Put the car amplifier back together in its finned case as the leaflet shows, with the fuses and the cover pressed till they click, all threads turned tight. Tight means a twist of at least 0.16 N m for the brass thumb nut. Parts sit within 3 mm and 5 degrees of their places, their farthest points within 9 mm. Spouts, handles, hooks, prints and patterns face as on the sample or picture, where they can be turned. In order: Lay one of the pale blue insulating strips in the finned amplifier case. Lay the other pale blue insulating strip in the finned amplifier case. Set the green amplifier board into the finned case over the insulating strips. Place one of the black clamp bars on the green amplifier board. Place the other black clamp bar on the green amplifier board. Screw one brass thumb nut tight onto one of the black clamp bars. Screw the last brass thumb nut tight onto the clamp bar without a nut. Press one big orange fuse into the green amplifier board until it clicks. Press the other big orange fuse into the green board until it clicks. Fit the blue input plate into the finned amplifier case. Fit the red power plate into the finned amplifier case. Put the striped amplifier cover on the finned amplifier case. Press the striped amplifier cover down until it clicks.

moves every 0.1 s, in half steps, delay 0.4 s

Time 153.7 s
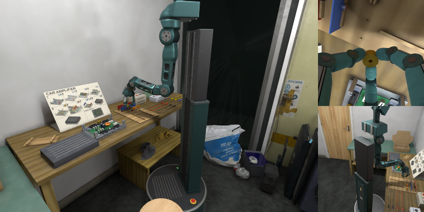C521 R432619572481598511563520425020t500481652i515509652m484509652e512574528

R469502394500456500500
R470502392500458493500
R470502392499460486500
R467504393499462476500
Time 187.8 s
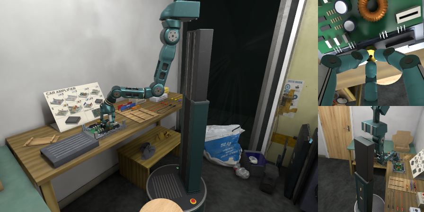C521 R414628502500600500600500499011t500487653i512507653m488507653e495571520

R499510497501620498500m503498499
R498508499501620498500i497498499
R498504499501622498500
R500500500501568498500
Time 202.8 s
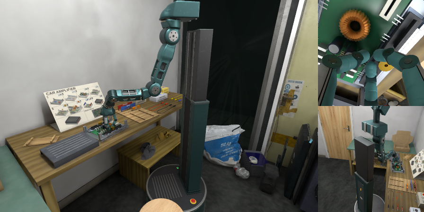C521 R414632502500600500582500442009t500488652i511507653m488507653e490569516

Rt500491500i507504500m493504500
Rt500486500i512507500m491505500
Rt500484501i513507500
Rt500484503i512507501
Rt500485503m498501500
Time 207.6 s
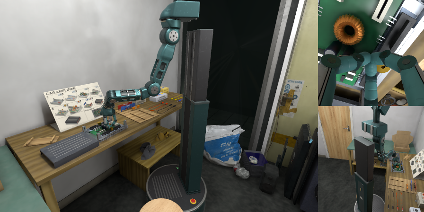C521 R414632502500600500573500432000t500491649i505503648m495503648e488569514

R499500494500574500500t500515491i481489486m519489485
R496498495500564500500t500508495i487492491m514492490
R495498497500538500500t500502499i495497497m506497496
Rt500495502i503502502m498501501
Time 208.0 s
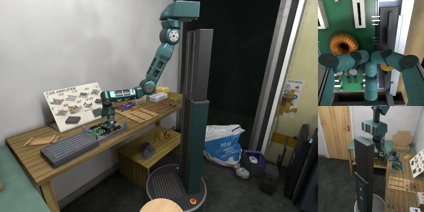C521 R414632502500600500528500404001t500489649i507504649m493504649e479564510

Rt500494503i505503503m496502503
Rm497502502
R498500499t500504499i497498498m505497497
Rt500513493i487493491m516491489
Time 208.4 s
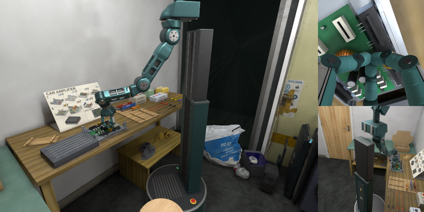C521 R414632502500600500486500401000t500492648i506504648m494503648e471559508

Rt500517490i481489486m520488484
Rt500513492i483490487m518490486
Ri484491488
R500500500t500511493i485491488m517490487
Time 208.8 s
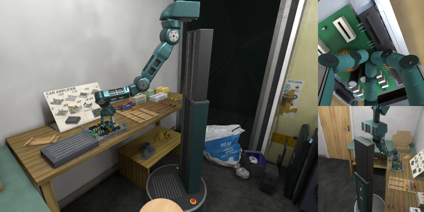C521 R414632502500600500485500401004t500488650i508504649m492505650e471559508

Rm516491487
Ri485492488
Rt500510493i486492488
Rt500509494i487493489m514492488
Rt500501498i497498496m504498495
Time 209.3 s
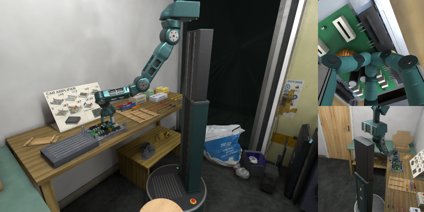C521 R414632502500600500485500401000t500493648i506503647m494503648e471559508

Rt500488503i512507504m489507503
Rt500482504i520511506m480511505
Rt500484504i519511506
Rt500492502i517510506m490506503
Rt500498501i514508506
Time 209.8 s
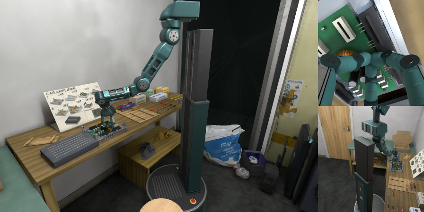C521 R414632502500600500485500401000t500491648i507504646m493504647e471559508

Rm494503504
Rt500501500i502501502
Ri499499501m496502503
Rt500501500i497498500
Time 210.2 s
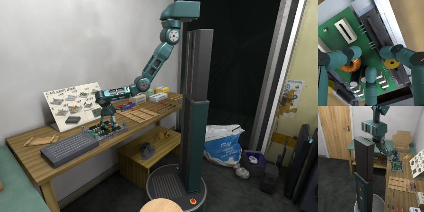C521 R415632502500600500485500401034t500474652i524514652m481511650e472560508

R496504500500486500500i496498499
R493502496500444500500i495497499m497502502
R491500495500404500500i495497498
R494498499500388500500t500500501i495497499m501500500
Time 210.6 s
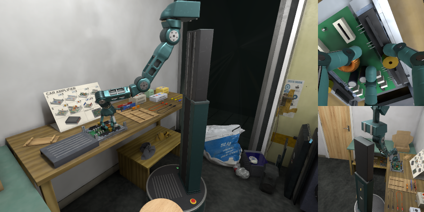C521 R415632502500600500485500401036t500475652i526515655m480512652e472560508

R501500503500382500500i497498499m502499498
R503502507500382500500
R501502510501386503500m502499499
R498500508501392503500
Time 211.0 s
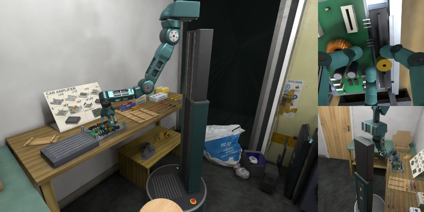C521 R414632501501600499534499406033t500477652i521512653m476514654e478564510

R497500505499400502500t500503500i497498500m502499500
R492500505498434503500t500508500i495497500m506496500
R494502501499474502500t500511500i498499500m510494500
R498502499t500503498i494497497m505497497
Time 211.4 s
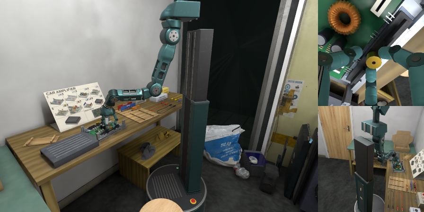C521 R415632501501600500593499464031t500476653i519511653m479512653e491570516

Rt500507494i485491491m513493491
Rt500513490i476486484m520488485
Rt500513492i478487486m519489487
Rt500512494m519489489
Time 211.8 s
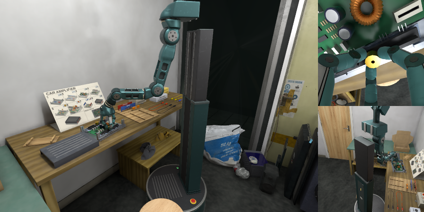C521 R414632501500600501600500502021t500484653i518511653m483510654e494571520

hold
Rt500511494
R499498497499502502500
R499498497499530502500t500513493i476486485m521488486
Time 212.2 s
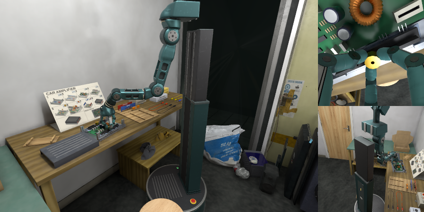C521 R414633502501600500600499502019t500485650i517510652m484509651e495571520

R501500498500564500500t500514493i475486484m522487486
R499500497500584500500
R499498497500590500500t500514492
R498498496500592500500
R498498496502592501500
